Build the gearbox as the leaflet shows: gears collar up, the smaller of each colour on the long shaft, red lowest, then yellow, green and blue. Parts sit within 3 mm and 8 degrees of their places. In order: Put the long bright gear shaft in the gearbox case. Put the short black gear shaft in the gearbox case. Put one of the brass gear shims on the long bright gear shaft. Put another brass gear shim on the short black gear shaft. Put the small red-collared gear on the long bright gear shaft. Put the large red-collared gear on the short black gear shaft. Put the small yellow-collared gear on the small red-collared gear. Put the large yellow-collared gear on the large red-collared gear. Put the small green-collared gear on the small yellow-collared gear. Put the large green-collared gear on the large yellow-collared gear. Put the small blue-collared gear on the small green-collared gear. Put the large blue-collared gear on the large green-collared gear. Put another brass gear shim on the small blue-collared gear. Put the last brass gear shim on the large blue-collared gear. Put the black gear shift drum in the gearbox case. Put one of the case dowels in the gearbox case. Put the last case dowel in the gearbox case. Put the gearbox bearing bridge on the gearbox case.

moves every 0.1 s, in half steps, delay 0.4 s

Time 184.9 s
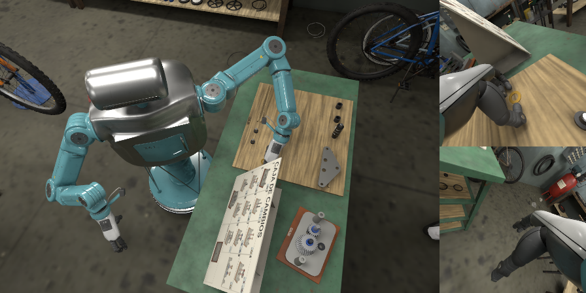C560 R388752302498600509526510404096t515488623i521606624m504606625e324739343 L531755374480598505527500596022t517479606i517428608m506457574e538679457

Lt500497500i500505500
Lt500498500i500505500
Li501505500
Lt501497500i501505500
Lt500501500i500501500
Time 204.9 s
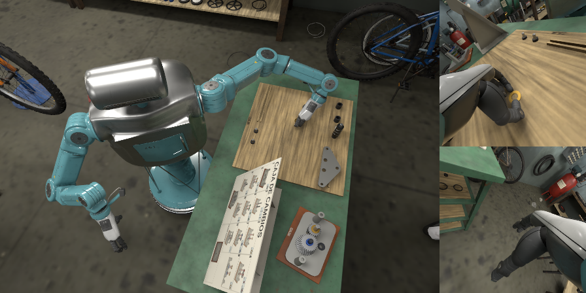C560 R388752302498600509526510404096t515488623i521606624m504606625e324739343 L574755426482598511550499586011t517472607i517436608m507456571e533696461

L500486500
L500482500
L500478500m500499499
L500478500
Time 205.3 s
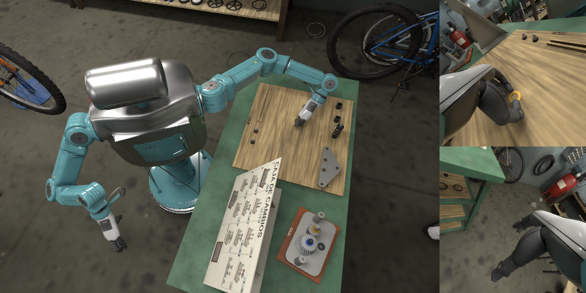C560 R388752302498600509526510404096t515488623i521606624m504606625e324739343 L574755426482598511550499586011t517472607i518436608m507456568e533696461

L500484500
hold
hold
hold
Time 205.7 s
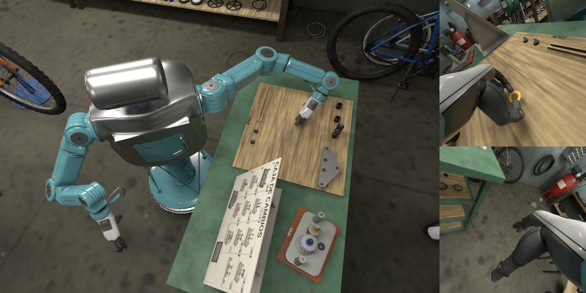C560 R388752302498600509526510404096t515488623i521606624m504606625e324739343 L574751426482598511550499586011t517472607i518436608m507456565e533695462

L499486482500496500500e498504500
L497470460500490500500
L495464434500482500500
L493466414500478500500
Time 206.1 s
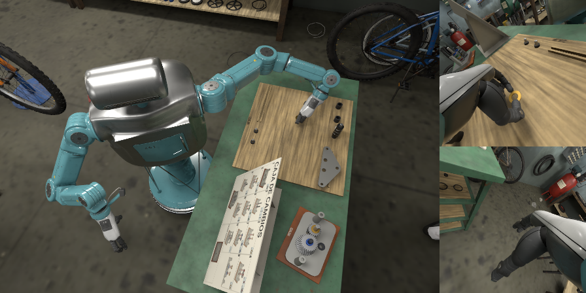C560 R388752302498600509526510404096t515488623i521606624m504606625e324739343 L574749426482598511550499586011t517472607i518436608m507455565e533694462

L493470402500476500500
L494472395500474500500
L494472394498474500500
L492474394498474500500e522498476
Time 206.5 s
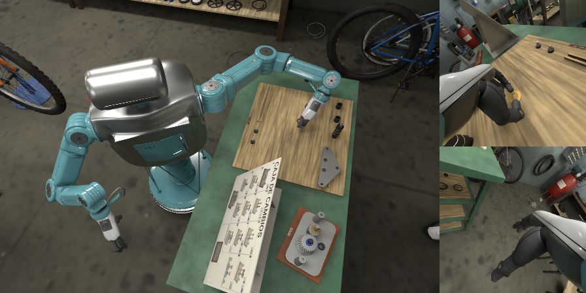C560 R388752303498600509526510404096t515488623i521606624m504606625e324739343 L573743415481598510542499591011t518472607i518436608m507455565e533694462

L492476394500474500500e522498474
L492476394500474500500
L494476394500474500500
L492476394498474500500
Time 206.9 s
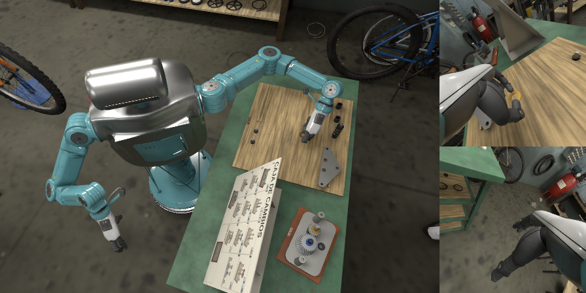C560 R388752302498600509526510404096t515488623i521606624m504606625e324739343 L572737393480598506525499597011t518472607i518436608m507455565e537692459

L492476394498474500500
L494476394500474500500
L494476394500474498500
L492476394500474498500
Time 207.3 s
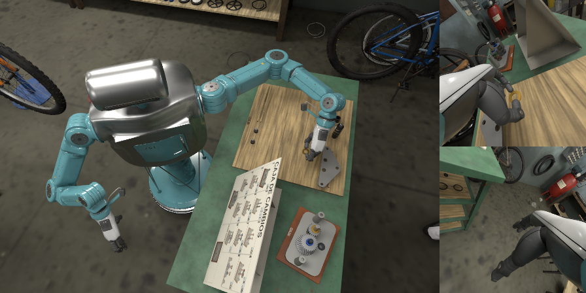C560 R388752302498600509526510404096t515488623i521606624m504606625e324739342 L570732370479598503506498600011t518472607i518436608m507455565e543690451

L492476394500472500500
L494476394500472500500
L492476394498474498500
L492476394500474498500
